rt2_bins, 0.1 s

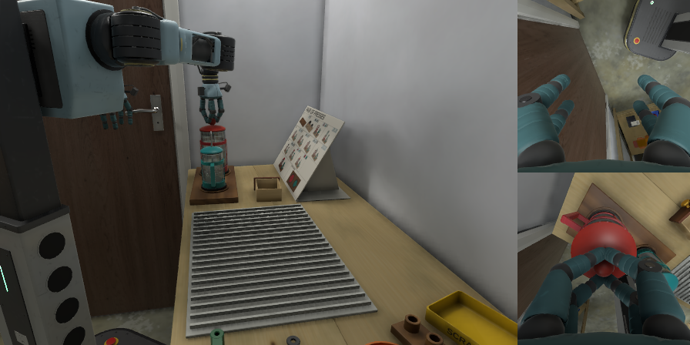R 586 -67 999, 0 1 -100, -38 -93 0, 0, tips 19 -3 130, 19 6 130, -19 5 131, -19 -5 130. L 383 204 999, 0 0 -100, -97 -26 0, 80, tips 19 48 131, 19 -48 131, -19 -48 131, -19 48 131. Base. Camera -474 -763 1201, 86 40 -32, 42 -91 -1

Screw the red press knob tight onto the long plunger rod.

0 128 128 128 128 128 86 255 128 128 128 128 128 128 128 128 128 128 128 128 128 128 128 128 128 128 71 128 128 128 128 128 128 128 128 128 128 128 128 128 128 128
